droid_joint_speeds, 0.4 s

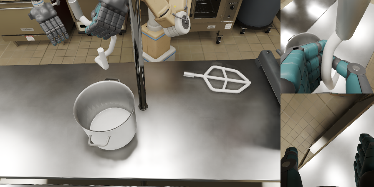R joints 55 15 61 18 -114 -81, 662 -241 217, 0 0 -100, 0 100 0, 156, tips 0 -96 181, 43 93 184, 14 93 184, -14 93 184, -43 93 184. L joints 45 37 115 41 -110 111, 626 275 452, 67 -9 -74, -15 -99 -2, 0, tips 0 9 177, 43 -5 182, 14 -6 182, -14 -6 182, -43 -5 182. Torso joints 691. Camera 945 904 918, -38 -47 -80, -73 69 -6

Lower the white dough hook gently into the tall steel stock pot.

[0.00, 0.00, 0.01, 0.00, -0.01, 0.00, 0.00, 0.000, 0.000, 0.000, 0.000, 0.000, 0.000, 0.000, 0.000, 0.000, 0.000, 0.000, 0.000, 0.000, 0.000, 0.000, 0.40, -0.34, -0.71, -0.83, 0.00, 0.07, 1.00, 0.000, 0.000, 0.000, 0.000, 0.000, 0.000, 0.000, 0.000, 0.000, 0.000, 0.000, 0.000, 0.000, 0.000, 0.000, 0.000]
